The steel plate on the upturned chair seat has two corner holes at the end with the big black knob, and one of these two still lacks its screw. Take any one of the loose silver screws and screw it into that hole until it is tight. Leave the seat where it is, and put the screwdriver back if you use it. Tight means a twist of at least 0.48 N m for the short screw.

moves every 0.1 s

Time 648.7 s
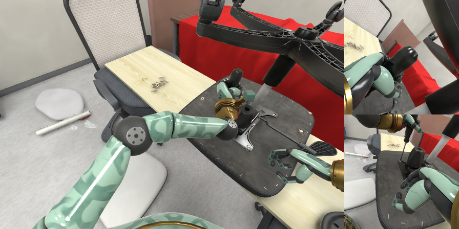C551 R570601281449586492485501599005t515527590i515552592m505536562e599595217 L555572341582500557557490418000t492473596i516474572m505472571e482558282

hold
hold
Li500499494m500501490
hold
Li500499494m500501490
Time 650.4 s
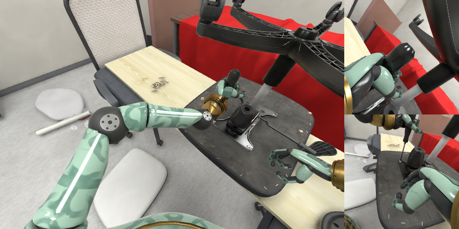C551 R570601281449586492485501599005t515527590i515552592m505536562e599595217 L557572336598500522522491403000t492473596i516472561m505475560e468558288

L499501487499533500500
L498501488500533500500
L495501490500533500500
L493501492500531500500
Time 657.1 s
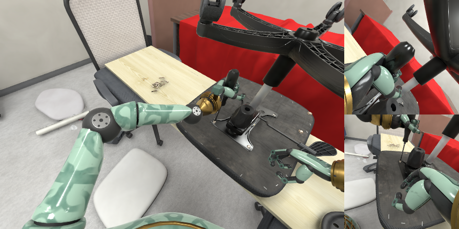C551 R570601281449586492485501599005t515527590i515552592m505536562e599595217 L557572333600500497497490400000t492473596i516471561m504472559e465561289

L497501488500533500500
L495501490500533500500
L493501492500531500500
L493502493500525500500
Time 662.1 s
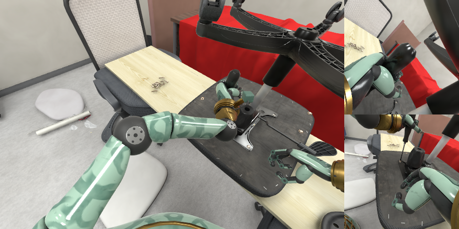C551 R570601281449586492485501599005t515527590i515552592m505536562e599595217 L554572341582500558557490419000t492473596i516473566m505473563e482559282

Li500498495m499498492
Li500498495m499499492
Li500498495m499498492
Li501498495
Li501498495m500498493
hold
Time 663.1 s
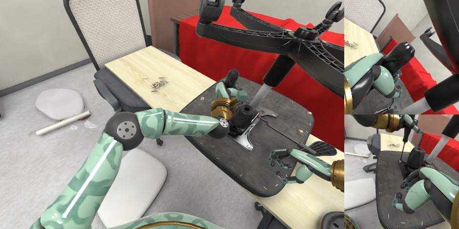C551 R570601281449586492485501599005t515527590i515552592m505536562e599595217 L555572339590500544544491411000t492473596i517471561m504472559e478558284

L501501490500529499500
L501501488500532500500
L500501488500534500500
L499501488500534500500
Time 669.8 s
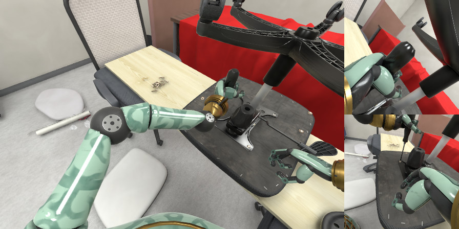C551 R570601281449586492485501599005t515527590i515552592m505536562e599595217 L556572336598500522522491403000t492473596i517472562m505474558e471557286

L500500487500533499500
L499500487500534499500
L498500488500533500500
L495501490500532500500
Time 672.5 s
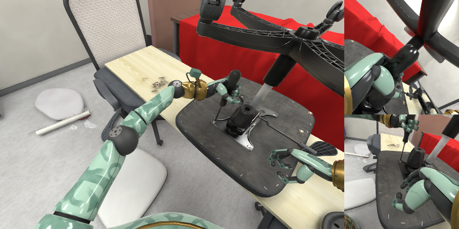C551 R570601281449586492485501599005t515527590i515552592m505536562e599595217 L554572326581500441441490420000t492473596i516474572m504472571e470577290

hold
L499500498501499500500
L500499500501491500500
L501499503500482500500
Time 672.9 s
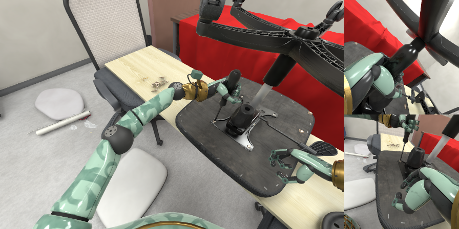C551 R570601281449586492485501599005t515527590i515552592m505536562e599595217 L554572326584501446446490416000t492473596i516474572m504472571e467578290

L502498505500473500500
L504497506500467499500
L503498508500463498500e510444491
L500499512500460499500e531449483
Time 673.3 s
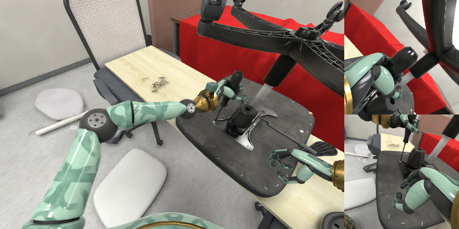C551 R570601281449586492485501599005t515527590i515552592m505536562e599595217 L557572332600499497497490401000t492473596i516474572m504472571e462563290

L497501515500458501500
L495500514500458501500e546486479
L495500510500465500500e538506486
L496501505500474500500e528517493
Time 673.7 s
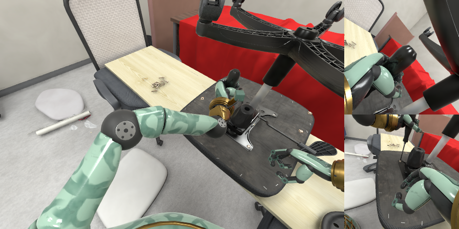C551 R570601281449586492485501599005t515527590i515552592m505536562e599595217 L554572340587499550550491414000t492473596i516474572m504472571e478555283

L497501502499485501500e517515497
L498501500499494500500
L499500499
hold
hold
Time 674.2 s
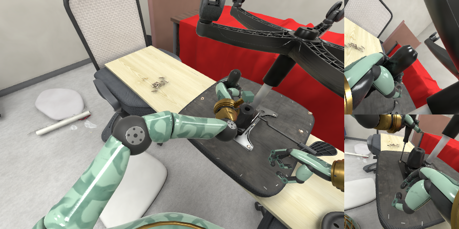C551 R570601281449586492485501599005t515527590i515552592m505536562e599595217 L554572341581500558558490419000t492473596i516474572m504472571e482558282

hold
hold
L499500500
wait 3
Li500499494m500500491
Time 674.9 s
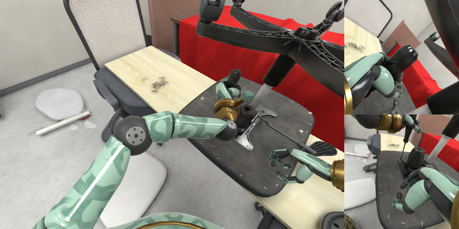C551 R570601281449586492485501599005t515527590i515552592m505536562e599595217 L554572341581500558558490419000t492473596i516474572m504472571e482558282

Lm500501490
Li500499494m500501490
Li500499494m500500489
Li500499494m500500490
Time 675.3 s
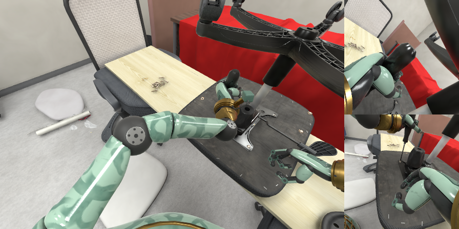C551 R570601281449586492485501599005t515527590i515552592m505536562e599595217 L554572341581500558558490419000t492473596i516473566m504474562e482558282

Li501499493m500499490
hold
Li501499494
Li500498494m501498494
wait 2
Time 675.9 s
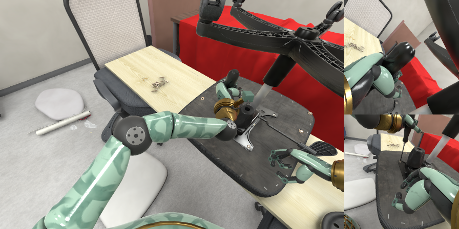C551 R570601281449586492485501599005t515527590i515552592m505536562e599595217 L554572341582500558558490419000t492473596i516473563m505474558e482558282

L500500497500507500500
L501500494500515500500
L502500492500523499500
L502500490500530499500
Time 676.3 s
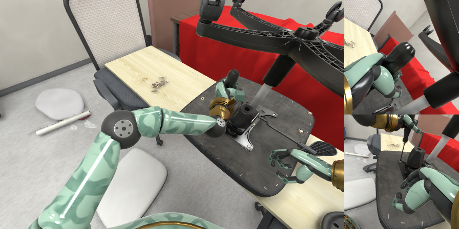C551 R570601281449586492485501599005t515527590i515552592m505536562e599595217 L555572339592500540539491409000t492473596i516473563m505474558e475557285

L501501489500533499500
L500501488500533499500
L499500487500533500500
L498500488500533500500
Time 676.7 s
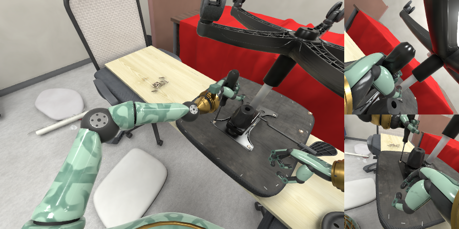C551 R570601281449586492485501599005t515527590i515552592m505536562e599595217 L557572332600500491491491401000t492473596i516472562m505474558e462563290

L496501490500532500500
L493501491500531500500
L493501491499526500500
L495501492499519499500
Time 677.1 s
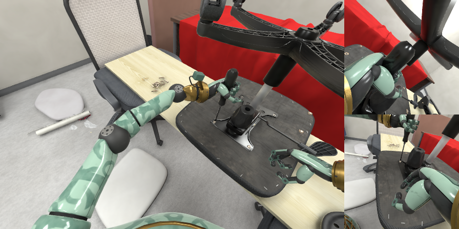C551 R570601281449586492485501599005t515527590i515552592m505536562e599595217 L555573327586501449449490415000t492473596i516472562m505474558e467578291

L497501494500511499500
hold
hold
L500500497499500499500
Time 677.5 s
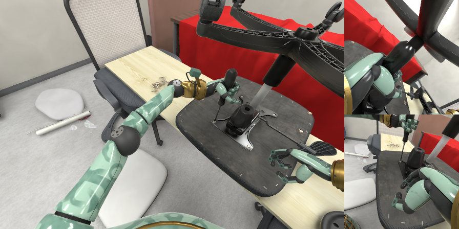C551 R570601281449586492485501599005t515527590i515552592m505536562e599595217 L553573327581501441441491420000t492473596i516472562m505474558e472577290

hold
hold
Li500502505m500502507
Li500501506m500499511
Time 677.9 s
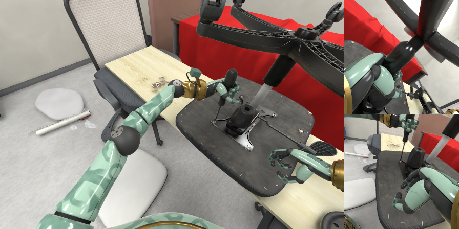C551 R570601281449586492485501599005t515527590i515552592m505536562e599595217 L554573326581501441441491420000t492473596i516473565m505476561e472577290

Li500501506m500496513
Li500500507m500495514
L499499497m500501507
Li500501505m500503502
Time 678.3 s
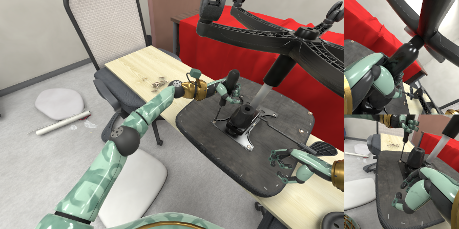C551 R570601281449586492485501599005t515527590i515552592m505536562e599595217 L554573326581500441441490420000t492473596i516474572m505472575e472577289

Li500500501m500502497
Li500500499m499499497
Li500500498m499498498
hold
Lm500499499
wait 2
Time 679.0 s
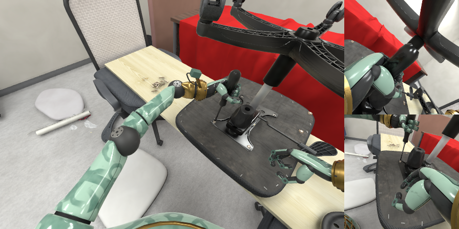C551 R570601281449586492485501599005t515527590i515552592m505536562e599595217 L554573326581500441441490420000t492473596i516474572m505472571e472577289

hold
hold
L497499496
hold
hold
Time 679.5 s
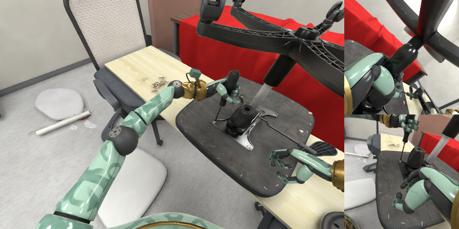C551 R570601281449586492485501599005t515527590i515552592m505536562e599595217 L554573326581500441441490420000t492473596i516474572m505472571e470578290

hold
hold
L500500501500491500500
L502499503500481500500
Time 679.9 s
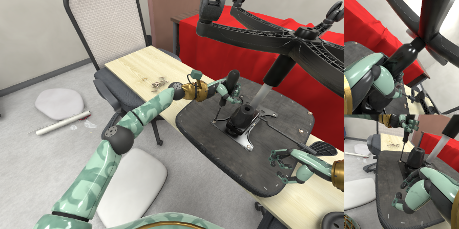C551 R570601281449586492485501599005t515527590i515552592m505536562e599595217 L554573327586501449449490414000t492473596i516474572m505472571e467578290

L503498505500473500500
L504497506500467499500
L503497508500463498500e509445492
L499499513500460499500e528453485
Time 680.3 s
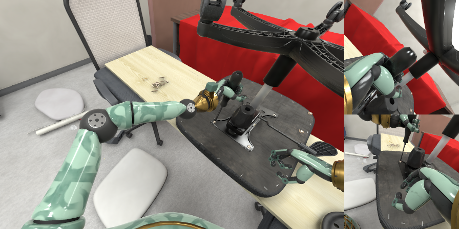C551 R570601281449586492485501599005t515527590i515552592m505536562e599595217 L557572332600499497497490401000t492473596i516474572m505472571e462563290

L496502515500458501500e541469481
L495501514500458501500e547486479
L496501510500465501500e540504485
L497500505500474500500e529516492
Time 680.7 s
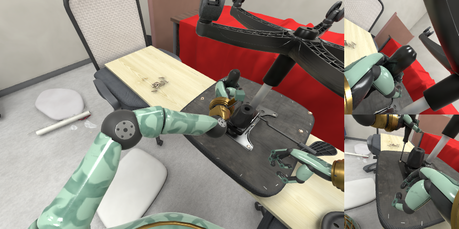C551 R570601281449586492485501599005t515527590i515552592m505536562e599595217 L555572339589500546546491412000t492473596i516474572m505472571e478555283

L497501502499485500500e518514496
L498501500499494500500
hold
hold
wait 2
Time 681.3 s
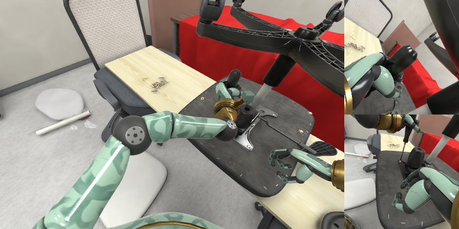C551 R570601281449586492485501599005t515527590i515552592m505536562e599595217 L554572341581500558558490419000t492473596i516474572m505472571e482558282

hold
L499500500
hold
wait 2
Li500499494m500500491
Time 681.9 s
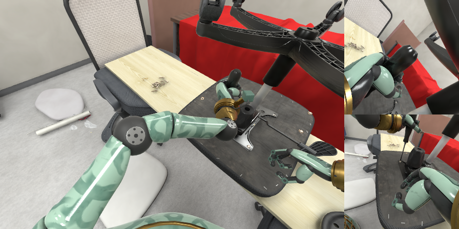C551 R570601281449586492485501599005t515527590i515552592m505536562e599595217 L554572341582500558558490419000t492473596i516474572m505472571e482558282

Lm500501491
Li500499494m500501489
Li500498494m500501488
Li499499494m499501487
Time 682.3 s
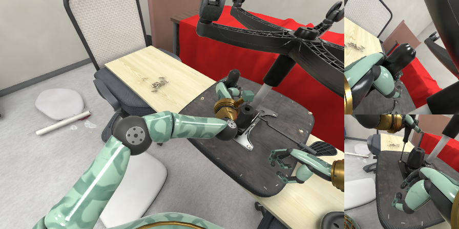C551 R570601281449586492485501599005t515527590i515552592m505536562e599595217 L554572341582500558558490419000t492473596i517473566m505474561e482558282

Li499499494m499501488
Li498499493m499499491
Li499499492m500498493
hold
hold
